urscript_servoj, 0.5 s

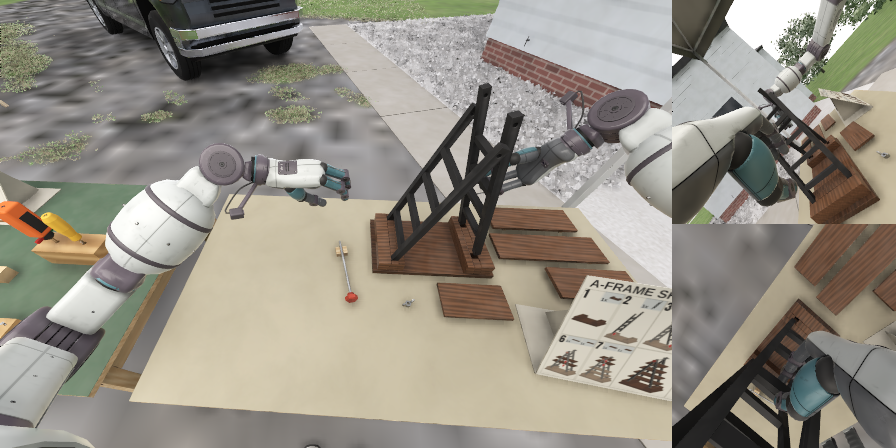R joints 75 63 -52 85 107 -84 97, 712 -362 1050, -8 94 -33, 14 -31 -94, 12, tips 22 42 153, 29 76 155, 6 73 154. L joints 47 41 -29 116 94 -53 -54, 619 43 1043, 30 -52 -80, 1 84 -54, 44, tips 21 -26 153, 30 -90 154, 6 -90 154. Torso joints 507. Base. Head 4 50. Camera 176 4 1472, 64 4 -77, 6 -100 0
servoj([1.3048, 1.1058, -0.9021, 1.4918, 1.8701, -1.4675, 1.6999]) # right
rq_move(230) # right
set_thumb([0.022, 0.042, 0.153]) # right
set_index([0.029, 0.076, 0.155]) # right
set_middle([0.006, 0.073, 0.154]) # right
servoj([0.8233, 0.7209, -0.5009, 2.0263, 1.6487, -0.9337, -0.9494]) # left
rq_move(161) # left
set_thumb([0.021, -0.026, 0.153]) # left
set_index([0.030, -0.090, 0.154]) # left
set_middle([0.006, -0.090, 0.154]) # left
set_torso([0.507])
set_base([0.000, 0.000, 0.0000])
set_head([0.0612, 0.8744])

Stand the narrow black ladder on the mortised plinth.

servoj([1.2825, 1.1385, -0.9069, 1.5821, 1.8120, -1.3842, 1.8101]) # right
rq_move(255) # right
set_thumb([0.026, 0.065, 0.145]) # right
set_index([0.029, 0.060, 0.149]) # right
set_middle([0.006, 0.065, 0.151]) # right
set_thumb([0.022, -0.026, 0.153]) # left
set_index([0.030, -0.089, 0.154]) # left
set_head([0.0583, 0.8757])
